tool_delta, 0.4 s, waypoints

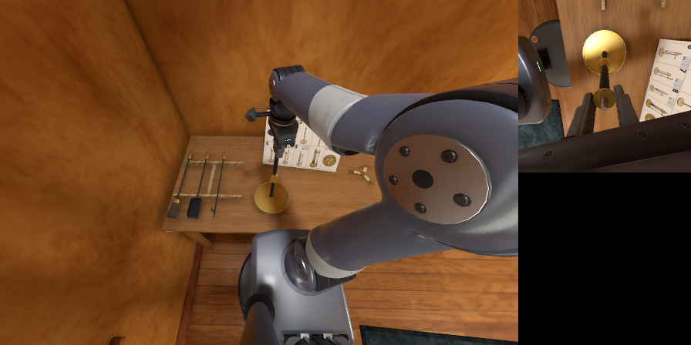R 63 440 369, 0 100 0, -23 0 97, 27. Base. Head 0 57. Camera 835, 0 84 54, 100 0 0

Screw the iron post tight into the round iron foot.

R500500499501500609490 B500500500
